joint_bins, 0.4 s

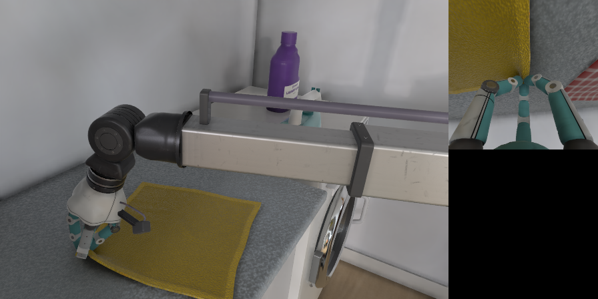R joints -22 212 213 0 -69 -46, 931 344 862, 32 16 -93, 33 90 27, 2, tips 0 -10 146, 9 5 147, -5 5 147. Torso joints 603. Camera 469 631 1303, 47 -77 -44, -85 -53 3

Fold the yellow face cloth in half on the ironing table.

134 106 106 136 181 119 75 128 128 128 128 128 128 128 128 128 127
